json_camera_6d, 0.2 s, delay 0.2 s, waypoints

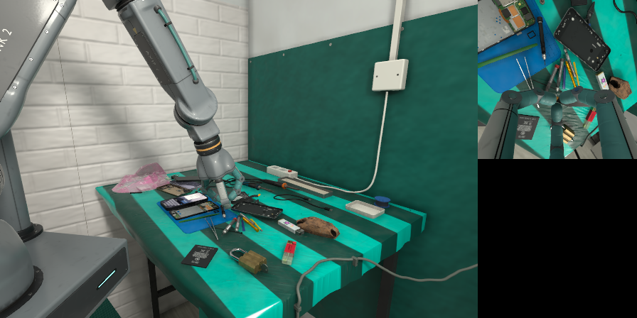R -27 111 633, 26 87 41, 89 -6 -45, 9, tips 0 -11 132, 12 6 133, -12 6 133. Camera 1077, -1 -97 -22
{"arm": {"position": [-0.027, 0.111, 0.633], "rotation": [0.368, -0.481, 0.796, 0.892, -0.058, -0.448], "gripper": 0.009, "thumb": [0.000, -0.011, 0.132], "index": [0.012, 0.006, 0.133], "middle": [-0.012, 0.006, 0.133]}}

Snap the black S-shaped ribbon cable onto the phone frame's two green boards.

{"arm": {"position": [-0.079, 0.098, 0.657], "rotation": [0.035, -0.469, 0.882, 0.970, -0.198, -0.144], "gripper": 0.000, "thumb": [0.000, -0.010, 0.131], "index": [0.008, 0.005, 0.131], "middle": [-0.009, 0.005, 0.131]}}
